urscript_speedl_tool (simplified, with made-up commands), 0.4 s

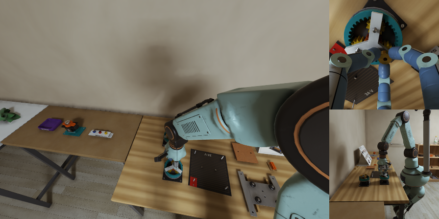R 48 576 259, 0 100 0, -5 0 100, 15, tips 0 -14 146, 14 8 146, -13 8 146. Base. Camera 669, 0 68 74, 100 0 0

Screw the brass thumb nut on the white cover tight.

speedl(in_tool([0.003, 0.000, 0.000, 0.01, 0.01, 2.10]), a=5)
rq_move(255)
set_thumb([0.000, 0.000, 0.000])
set_index([0.000, 0.003, 0.000])
set_middle([0.000, 0.000, 0.000])
set_base([0.000, 0.000, 0.000])
